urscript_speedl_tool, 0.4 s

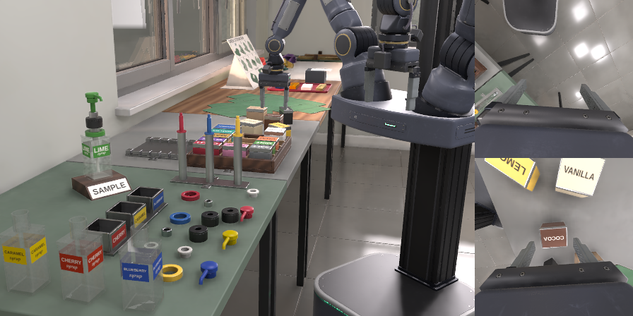R 136 397 1970, 0 100 0, -95 0 32, 77. L 350 236 1219, 0 100 0, 57 0 -82, 110. Base. Camera 495, 0 29 96, 100 0 0

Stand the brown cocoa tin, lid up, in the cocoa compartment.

speedl(in_tool([-0.001, -0.001, 0.077, 0.00, 0.00, 0.00]), a=5) # right
rq_move(76) # right
speedl(in_tool([0.000, 0.000, 0.000, 0.00, 0.00, 0.00]), a=5) # left
rq_move(0) # left
set_base([0.000, 0.000, 0.000])
